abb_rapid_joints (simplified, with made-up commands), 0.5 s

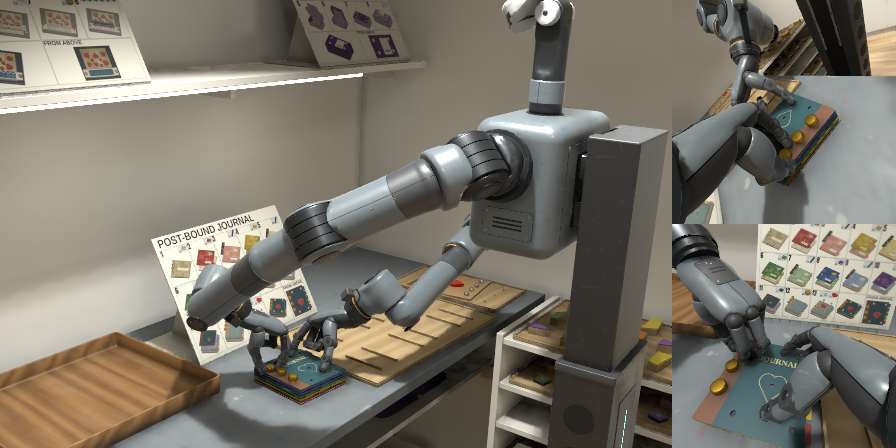R joints 37 12 -88 83 -10 -60 133, 449 182 46, 9 51 -85, 97 -23 -4, 55, tips 19 -3 123, 28 93 125, 6 44 74, -13 41 65. L joints 48 54 -82 54 -48 73 51, 489 262 49, -4 -5 -100, 45 89 -6, 16, tips 16 -28 123, 25 -58 124, 6 -64 124, -13 -40 59. Torso joints 777. Base. Camera -516 1480 806, 55 -79 -27, -82 -58 3
T_ROB_R: MoveAbsJ [36.9,11.7,-88.4,82.6,-10.1,-59.9,132.5], v10, fine, tool0;
T_ROB_R: g_MoveTo 54.7;
T_ROB_R: Set_thumb [19.2,-2.7,123.3];
T_ROB_R: Set_index [27.8,93.2,125.4];
T_ROB_R: Set_middle [5.6,43.9,73.7];
T_ROB_R: Set_ring [-13.2,40.6,65.4];
T_ROB_L: MoveAbsJ [47.6,54.2,-82.1,53.6,-47.6,73.0,51.3], v10, fine, tool0;
T_ROB_L: g_MoveTo 16.5;
T_ROB_L: Set_thumb [16.0,-28.3,122.6];
T_ROB_L: Set_index [24.5,-58.3,123.7];
T_ROB_L: Set_middle [5.6,-64.4,123.6];
T_ROB_L: Set_ring [-13.2,-39.9,59.3];
Set_torso [776.9];
Set_base [0.0,0.0,0.0];

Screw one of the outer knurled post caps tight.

T_ROB_R: MoveAbsJ [36.9,11.1,-88.7,81.0,-9.9,-59.7,132.6], v20, fine, tool0;
T_ROB_R: g_MoveTo 52.4;
T_ROB_R: Set_thumb [16.5,-0.6,123.5];
T_ROB_R: Set_index [27.5,92.9,125.3];
T_ROB_R: Set_middle [5.6,43.9,73.8];
T_ROB_R: Set_ring [-13.2,40.6,65.5];
T_ROB_L: MoveAbsJ [44.2,57.6,-79.9,58.6,-45.4,65.4,58.4], v40, fine, tool0;
T_ROB_L: g_MoveTo 33.8;
T_ROB_L: Set_thumb [17.0,-23.8,123.3];
T_ROB_L: Set_index [26.4,-77.5,124.2];
T_ROB_L: Set_middle [5.6,-71.9,124.1];
T_ROB_L: Set_ring [-13.2,-39.8,65.7];
